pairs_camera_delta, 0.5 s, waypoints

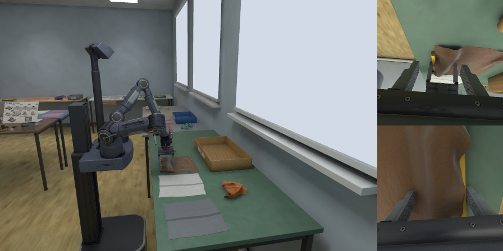R -162 272 1651, 0 97 25, -98 5 -19, 85. L -221 139 1822, 13 87 -47, 98 -4 19, 70. Base. Camera 688, 0 -97 -25

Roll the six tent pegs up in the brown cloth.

R: position x=+8 y=+0 z=+2 rotation rx=+0.0 ry=+0.0 rz=+0.1 grip=+1 | L: position x=+0 y=+0 z=+0 | base forward=+0 left=+0 turn_left=+0.0
